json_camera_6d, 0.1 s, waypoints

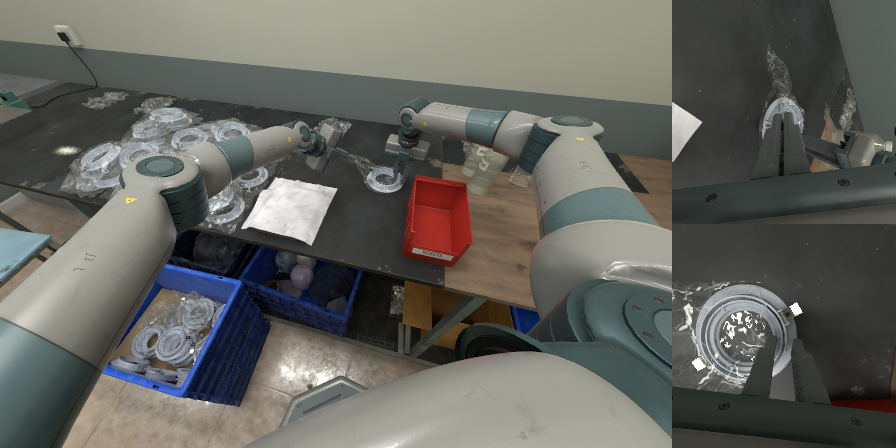R 236 -167 889, 5 55 83, 91 32 -26, 21. L 49 -224 824, 61 1 80, 48 -80 -36, 2. Camera 1506, 0 -64 -77
{"right": {"position": [0.236, -0.167, 0.889], "rotation": [0.408, -0.772, 0.487, 0.912, 0.315, -0.264], "gripper": 0.021}, "left": {"position": [0.049, -0.224, 0.824], "rotation": [-0.635, -0.596, 0.491, 0.478, -0.803, -0.356], "gripper": 0.002}}

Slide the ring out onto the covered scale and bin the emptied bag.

{"right": {"position": [0.236, -0.167, 0.888], "rotation": [0.408, -0.775, 0.483, 0.912, 0.314, -0.265], "gripper": 0.012}, "left": {"position": [0.049, -0.224, 0.823], "rotation": [-0.639, -0.594, 0.490, 0.477, -0.805, -0.353], "gripper": 0.000}}
